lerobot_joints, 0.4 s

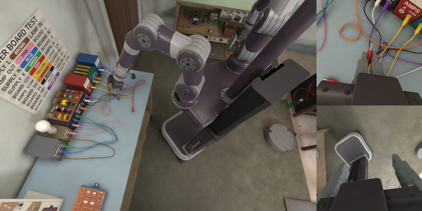R joints 52 -5 16 141 0 29 -32, 189 -354 225, 0 0 -100, -35 -94 0, 94. L joints 30 9 61 85 -81 19 116, 383 456 114, 15 46 -88, 93 -36 -3, 11. Torso joints 759. Base. Camera -148 513 872, 35 -27 -90, -56 -83 4
{"right_j1.pos": 52.0, "right_j2.pos": -5.3, "right_j3.pos": 15.9, "right_j4.pos": 140.8, "right_j5.pos": -0.1, "right_j6.pos": 28.6, "right_j7.pos": -31.5, "right_grip.pos": 100, "left_j1.pos": 29.8, "left_j2.pos": 9.1, "left_j3.pos": 61.1, "left_j4.pos": 84.5, "left_j5.pos": -81.1, "left_j6.pos": 18.9, "left_j7.pos": 115.6, "left_grip.pos": 11, "t1.pos": 758.9, "forward.pos": 0.0, "left.pos": 0.0, "turn_left.pos": 0.0}

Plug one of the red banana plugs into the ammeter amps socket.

{"right_j1.pos": 51.9, "right_j2.pos": -5.3, "right_j3.pos": 15.9, "right_j4.pos": 140.8, "right_j5.pos": -0.3, "right_j6.pos": 28.6, "right_j7.pos": -31.3, "right_grip.pos": 100, "left_j1.pos": 35.5, "left_j2.pos": 28.3, "left_j3.pos": 44.5, "left_j4.pos": 79.5, "left_j5.pos": -80.9, "left_j6.pos": 10.5, "left_j7.pos": 95.5, "left_grip.pos": 0, "t1.pos": 758.9, "forward.pos": -0.1, "left.pos": 0.1, "turn_left.pos": 0.0}
